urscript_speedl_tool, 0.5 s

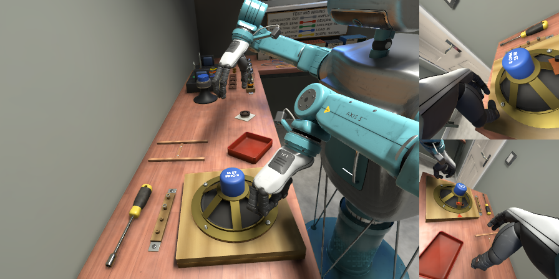R 49 247 673, 0 100 0, -77 0 -64, 81, tips 15 -1 124, 21 94 126, 4 95 126. L 87 379 322, 0 100 0, 80 0 60, 8, tips 17 -31 107, 18 -63 107, 6 -43 75. Base. Camera 1310, -5 53 85, 100 10 0

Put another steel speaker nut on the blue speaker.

speedl(in_tool([0.000, 0.000, 0.000, 0.00, 0.00, 0.00]), a=5) # right
rq_move(40) # right
set_thumb([0.000, 0.000, 0.000]) # right
set_index([0.000, 0.000, 0.000]) # right
set_middle([0.000, 0.000, 0.000]) # right
speedl(in_tool([0.104, -0.075, -0.115, 0.00, 0.00, 0.71]), a=5) # left
rq_move(234) # left
set_thumb([0.000, 0.000, 0.000]) # left
set_index([0.000, 0.000, 0.000]) # left
set_middle([0.000, 0.000, 0.000]) # left
set_base([0.000, 0.000, 0.000])
